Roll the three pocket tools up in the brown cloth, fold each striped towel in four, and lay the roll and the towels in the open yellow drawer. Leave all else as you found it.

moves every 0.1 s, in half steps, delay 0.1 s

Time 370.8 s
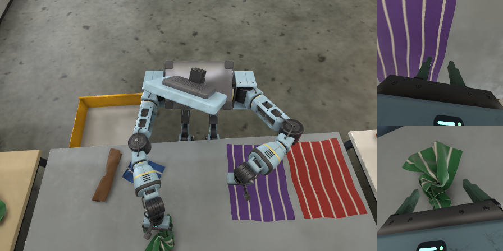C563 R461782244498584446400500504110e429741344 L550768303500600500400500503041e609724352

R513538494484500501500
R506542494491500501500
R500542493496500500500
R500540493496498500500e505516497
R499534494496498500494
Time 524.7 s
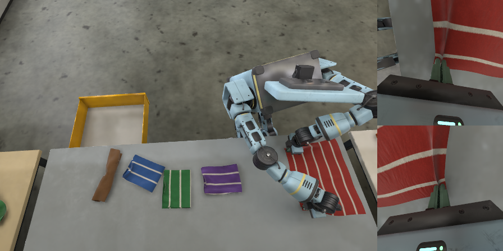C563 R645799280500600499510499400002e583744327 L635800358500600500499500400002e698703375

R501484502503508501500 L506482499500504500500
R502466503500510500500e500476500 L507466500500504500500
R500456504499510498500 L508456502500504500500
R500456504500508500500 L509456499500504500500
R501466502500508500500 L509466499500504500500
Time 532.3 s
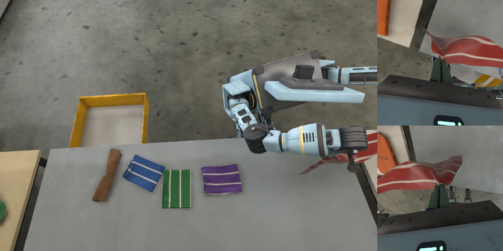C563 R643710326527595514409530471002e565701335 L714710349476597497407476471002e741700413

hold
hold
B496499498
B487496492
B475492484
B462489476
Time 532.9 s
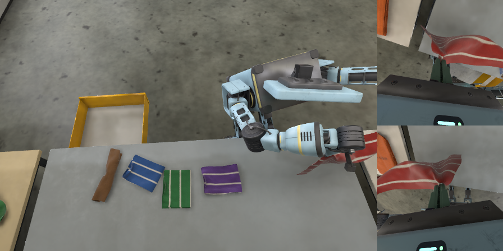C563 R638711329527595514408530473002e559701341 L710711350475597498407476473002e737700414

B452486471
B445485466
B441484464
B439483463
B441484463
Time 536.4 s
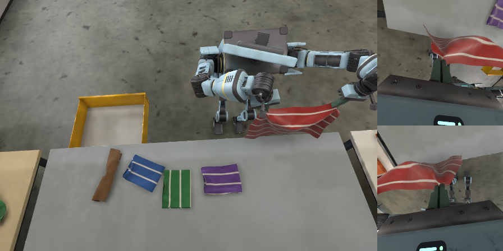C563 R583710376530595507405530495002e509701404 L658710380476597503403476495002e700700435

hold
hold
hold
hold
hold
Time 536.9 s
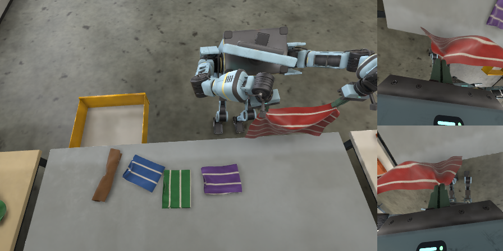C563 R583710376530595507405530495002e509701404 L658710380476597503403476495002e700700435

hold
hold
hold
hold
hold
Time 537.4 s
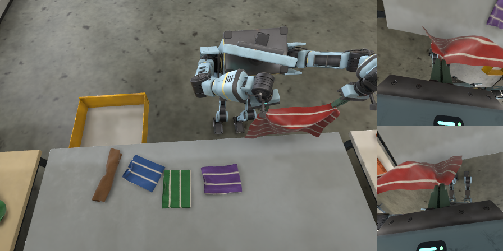C563 R583710376530595507405530495002e509701404 L658710380476597503403476495002e700700435

hold
hold
hold
hold
hold
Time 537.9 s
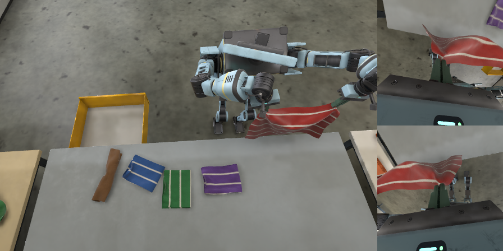C563 R583710376530595507405530495002e509701404 L658710380476597503403476495002e700700435

hold
hold
hold
hold
hold
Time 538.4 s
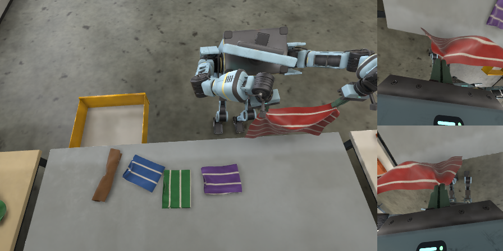C563 R583710376530595507405530495002e509701404 L658710380476597503403476495002e700700435

hold
hold
hold
hold
hold
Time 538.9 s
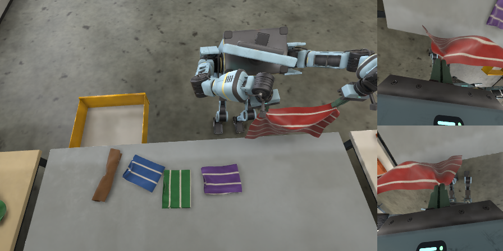C563 R583710376530595507405530495002e509701404 L658710380476597503403476495002e700700435

hold
hold
R500518504 L503518508
R501536509499500503500 L504536514501500497500
R501546509500500504500 L507546515
R501544506500500504500 L506544510501498497500
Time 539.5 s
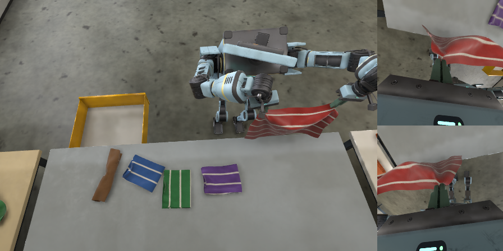C563 R583715377528596506404529495002e507704403 L658715381477597504403477495002e704704437

R500542496499500503500 L504540500499498498500
R499536487497500502500 L501534487498500497500
R500532477495502503500 L502532477498500497500
R502528473495502503500 L502530473495500496500
R502528470495502503500 L502530470493498497500e499504494
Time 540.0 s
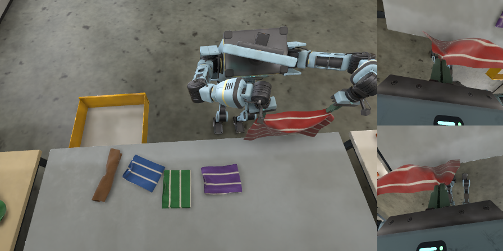C563 R583725374526596504404526494002e506709401 L659725379480598502402480494002e706708436

R501530468493502504500 L501528468493498497500e497502495
R501530464492502503500 L502528466493500497500
R500530462492502503500e505504497 L503530463493500497500
R501530460492502503500 L502530458493498497500
R502528458492502503500 L504528457493498497500
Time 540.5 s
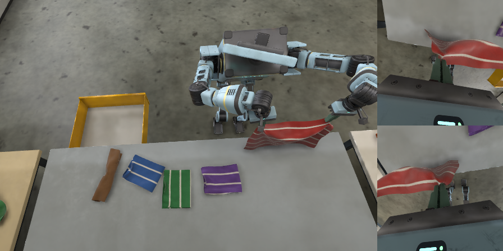C563 R584733365524597498403523494002e507711399 L660733370482598496402482494002e704710433

R501528457495502503500 L504528457492500495500
R500528455495502503500 L504528457492500495500
R501530457492502503500 L503528456492498498500
R502530458492502503500 L502530458492498498500
R502530458492502503500 L503530460493500497500
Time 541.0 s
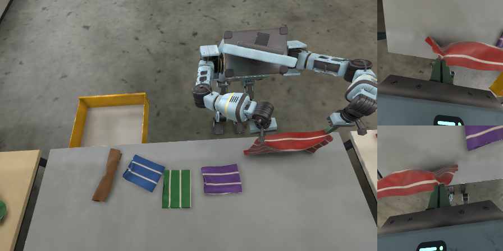C563 R584741353521597492402521494002e511715397 L661741358485598489401484494002e702713428

R502530458492502503500 L502530458492500495500e487506482
R500532458492502503500 L504532457492500495500e487502487
R500532455492502503500 L504532457492500495500e487510482
R500534455490502504500 L503534456492498495500e486514481
R503534456490502504500 L502534454492498495500e483512480
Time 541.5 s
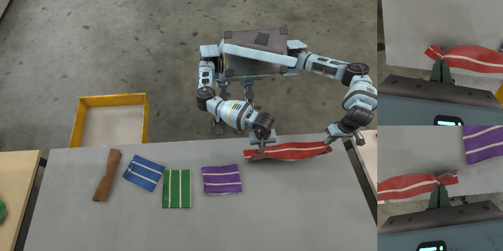C563 R585749341519597485402519494002e516719396 L661749346488598483401487494002e698715423

R501534457492502503500 L503532456492500495500
R501532457492500503500 L502532458491500496500
R501530460492500503500 L503532460491500496500
R501528464492502503500 L504528465492500495500
R501522468490502504500 L501522468492498495500
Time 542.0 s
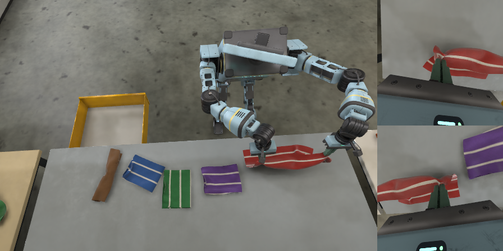C563 R586758330517596478402516494002e522723394 L662758335492597476401490495002e694719418

R500518474492502503500 L502518473493498497500
R500512486 L502512485
R500504496498500501500
L500498500499500498500
hold
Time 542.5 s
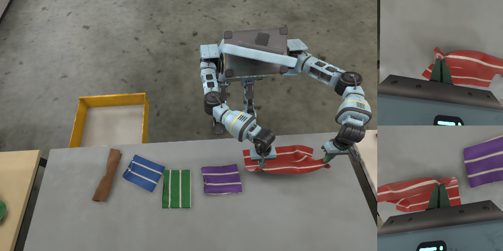C563 R586762325516595473401515494002e523725394 L662762330493596473401491494002e692721417

hold
hold
hold
R500500500
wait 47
R501488497 L501488497
R501476497498500501500 L500476493497500499500
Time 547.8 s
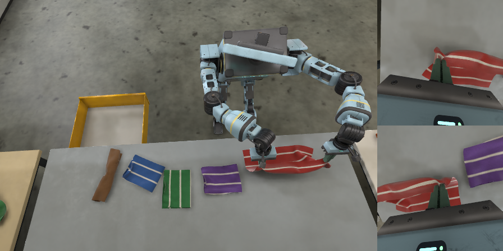C563 R586761325516595473401515494002e524724394 L662761330494596472401492494002e692720417

R500466496497502499500 L501464490
R501462494497502499500e514474508 L503460489497500499500
R501456494 L501456487
R501454494497500499500 L501454487497500499500
R500458493497500499500 L501454487e473474495
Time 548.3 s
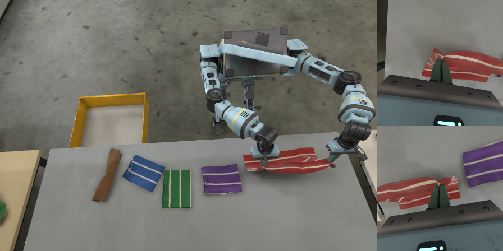C563 R586751324516595472401515494002e528719396 L663751327494595470401492494002e687716415

R501460494 L501456487497500499500
R501464494498500501500 L503462489
R502472496496500500500 L502472492498500501500
R501486497 L501484494
R499494498
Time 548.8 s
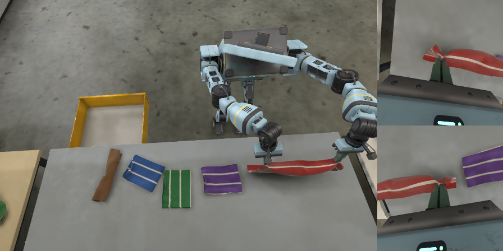C563 R587742323516594469401515494002e532715398 L663741324494595469401491494002e682712414

hold
hold
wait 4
R499500498
hold
hold
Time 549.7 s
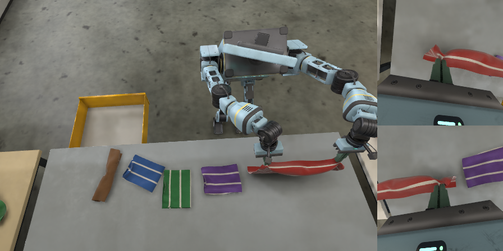C563 R587742322516594469401515494002e533715398 L663741324494595468401491494002e682712414

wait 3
R501500502 L498500501
R500500504 L499500503 B502500500
R500500507 L500500507 B504500500
R500500507 L501500509 B505500500
R499500510 L500500512 B506500500
R500498514 L498498515 B507500500
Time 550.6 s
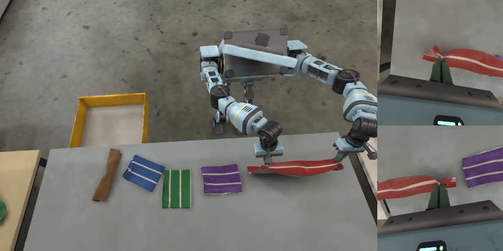C563 R587742322516594469401515494002e530715395 L663741324494595468401492494002e685712413

R500500519 L497500518 B509500500
R499502522 L498502520 B511500500
R499502522503500501500 L499502522 B512500500
R499500524 L499500524 B513500500
R499498529 L499500529 B513500500
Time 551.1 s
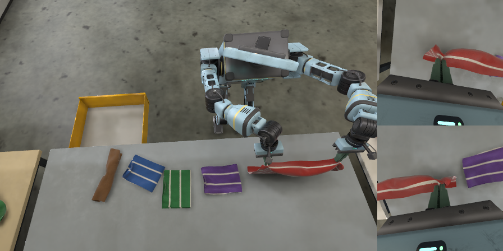C563 R587742322516594470401515494002e523715389 L663741324494595468401492494002e691712411

R499498529 L499500529 B514500500
R500500531e472494504 L498500530 B515500499
R499502532e470492505 L499500532 B516500499
R499502532e473492505 L499500532 B517500500
R500500533 L498500534 B517500500
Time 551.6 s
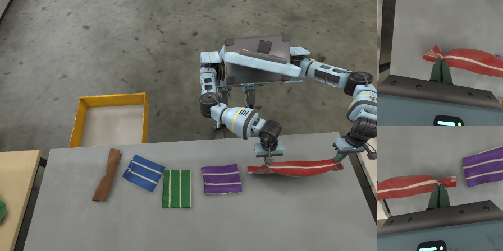C563 R586742323516594469401515494002e516713382 L663741324494595468401492494002e698712408

R500500533 L497500533 B517500500
R500500533 L500500533e520492525 B516500500
R500500533 L497498533e519494523 B516500500
R499498532 L497498533 B516500500
R499498532 L499500532 B516500500
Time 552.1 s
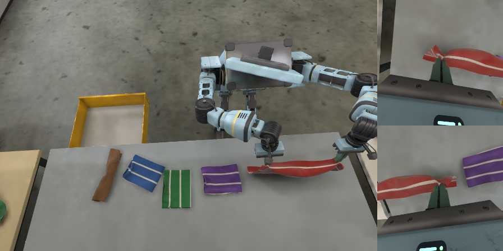C563 R587742323516594469401514494002e511712374 L663741324494595468401492494002e704711405

R499500529 L499502529 B515500500
R499500529 L498500527 B514500500
R498500527 L498498527 B513500500
R499500524 L499498524 B512500499
R499500522 L499500522 B511500499
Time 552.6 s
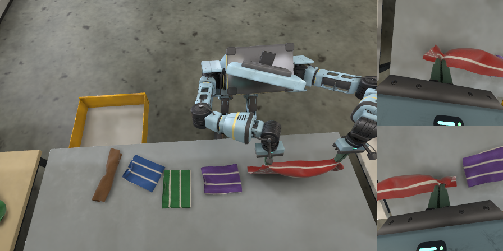C563 R586742323516594469401515494002e508711367 L663741324494595468401492494002e709712402

R500500519 L498500520 B510500500
R499500517 L499500517 B509500500
R500500514 L500500514 B507500500
R499500510 L499500510 B505500500
R500498507 L500498507 B504500500
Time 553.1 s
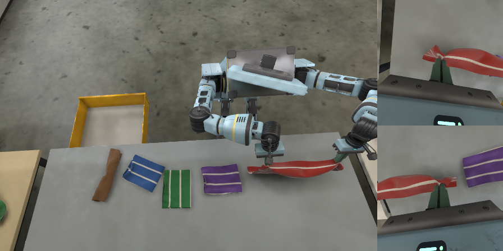C563 R586742322515594469401514494002e506711363 L663741324494595468401492494002e711713400

R499498506 L499498506
hold
hold
hold
hold
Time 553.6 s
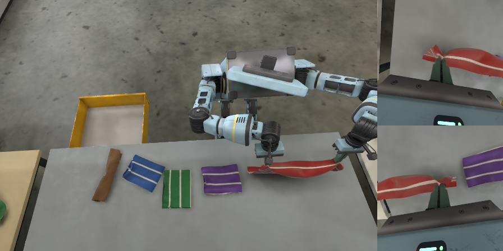C563 R586742322515594469401514494002e506711363 L662741324494595468401492494002e711713399

hold
hold
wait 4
R499506491 L501506490
R500514481503500501500 L502514480502500499500e494514483
R502522473 L502522473e492522476
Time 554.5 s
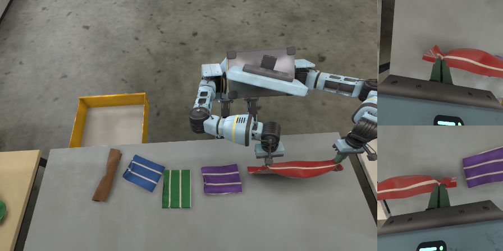C563 R586743321515594470401514494002e507712362 L663742322494595469401492494002e710714398

R501526468 L502526470503500501500
R501526464501500502500 L503526467
R502526461503500501500 L503528463
R503530460 L503530460502500499500
R502532458 L505532459
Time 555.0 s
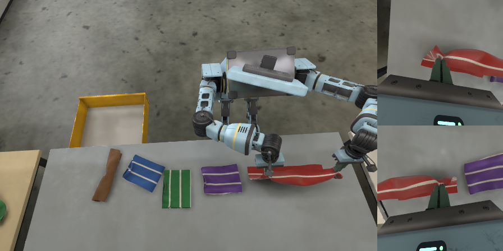C563 R587750311515595472401514494002e511717360 L663750313494596471401492494002e707718391

R501532460500500500500 L504530457502502499500
R501530460503500501500 L505532459
R501528460 L503530460503500501500
R502528461 L503528463
R501526464501500502500 L502526466
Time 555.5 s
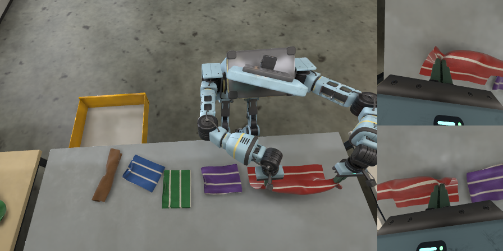C563 R588758300515595474401514494002e516722358 L664758302493596473401491494002e701721384

R501524468503500501500 L503524467502500499500
R502520473 L504522472e478500483
R501518478502500499500e518506498 L501516478e483502485
R499508487e512498500 L500506488500500500500e490500492
L501502497e496498498
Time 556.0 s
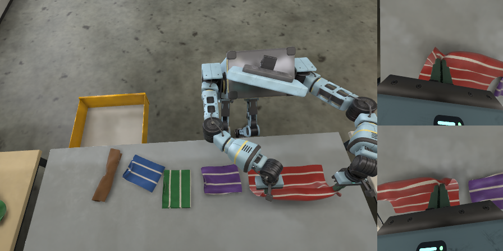C563 R588763293516596476401515495002e522725357 L665763295493596474401492494002e696723380

R500500500 Le501500502
hold
hold
hold
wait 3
R500512512505500504500 L499512510505500497500
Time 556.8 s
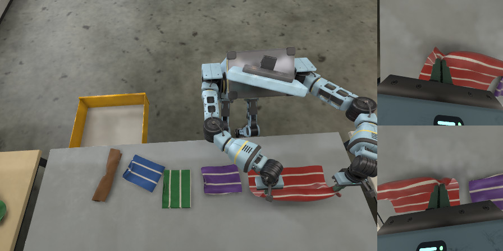C563 R588763293516596476401515494002e522725357 L665763295493596474401492494002e696723380

R500526523510498508500 L499526522510502494500
R500536531511498510500 L500536531513502494500
R500538533511500510500 L501540535513500494500
R500540538513500509500 L500542538515500493500
R500540538514498510500 L499540536514500491500
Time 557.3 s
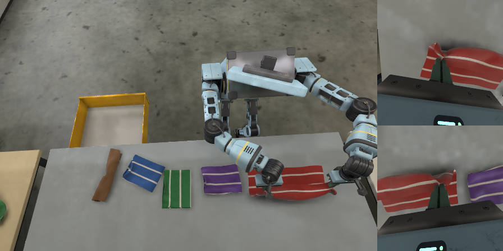C563 R588772301508599485400507495002e522728356 L665772303499599485400498494002e698725381

R501538535512500511500 L500538533512500493500
R501536535509500511500e508504497 L501536535510500494500
R501536535509500511500 L501536535510500494500
R500534533509500511500 L498534534511500491500
R499538536510500512500 L499536536511500491500
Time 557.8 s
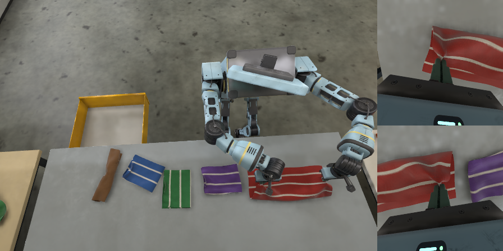C563 R588782311498600495400498495002e524731356 L665782312506600495400506494002e700727382

R501534535510500512500 L499534536509500492500
R503532538507500512500 L501532539509500492500
R500530542503502512500 L499530540505502490500
R499530543500502512500 L498530542501502490500
R499528540500502512500 L498530542501502490500
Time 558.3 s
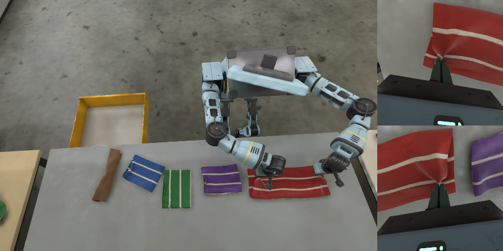C563 R588791321487599499401487495002e525735355 L664791323515599500401515495002e703730384

R501524532500502512500e507502500 L500524533502502492500
R500520523e504498500 L499520524e507498507
R501516516 L501516516500500500500
R499512510501500497500 L499510510499500503500
R500512507500500493500 L501512509501500506500
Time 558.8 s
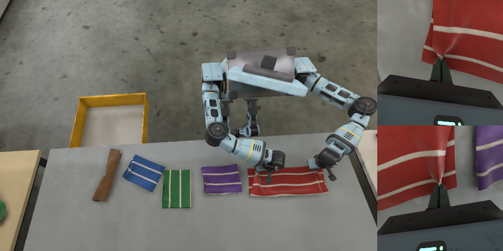C563 R588796327482598499402482496002e525736355 L664796329517598501402517496002e706731386

R499510506500502493500 L500510504500500507500
R498510504500500493500 L499510503498500508500
R498510501501500490500 L499508503499500510500
R500508500501500487500 L499508503500500512500
R501506502500500486500 L500506500499500513500
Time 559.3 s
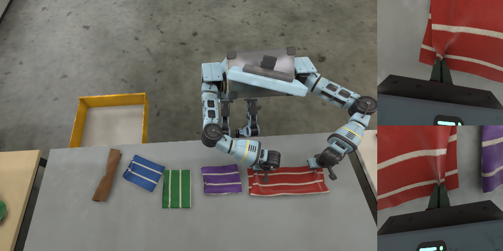C563 R588799328491600500400491496002e519738355 L664798330509600501400509496002e709733388

R500506500500500486500 L502506499500500514500
R500504500500500488510 L502506499499500513510
R497504499500500493507 L504504500500500507507
R494504499501500497510 L506504501501500502510
R490504499 L508504502
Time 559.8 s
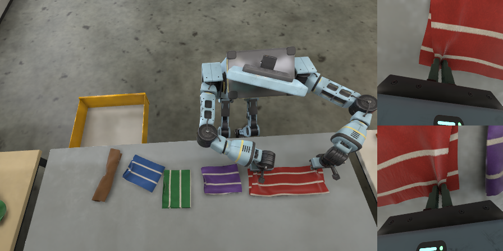C563 R587799328500600500400500496012e514740355 L665799330500600500400500496008e711735391

R488504500500500500512 L510504501500500500516
R488504500 L513504501
R490504499501500502508 L513504501500500500524
R487504499 L513504501
R487504499501500502507 L510504501502500499520
